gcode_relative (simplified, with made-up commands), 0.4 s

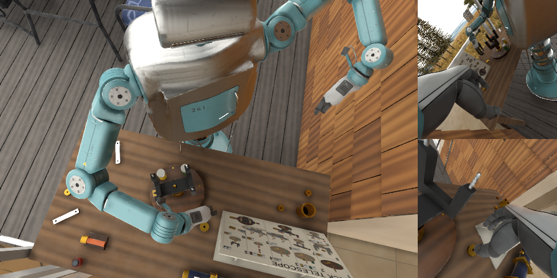R 411 -162 138, 0 0 -100, 12 99 0, 48, tips 15 15 124, 24 78 125, 6 79 125. L 253 380 307, 0 1 -100, -35 94 0, 33, tips 15 -14 124, 15 -80 125, 6 -44 74. Base. Camera 472 -178 1122, -31 16 -94, 40 92 2

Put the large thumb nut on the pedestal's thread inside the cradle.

T1 G91 G1 X28.8 Y3.6 Z-55.2 A0.2 B0.3 C14.8 S48.8
T2 G91 G1 X0.0 Y0.0 Z0.0 A0.0 B0.0 C0.0 S33.4
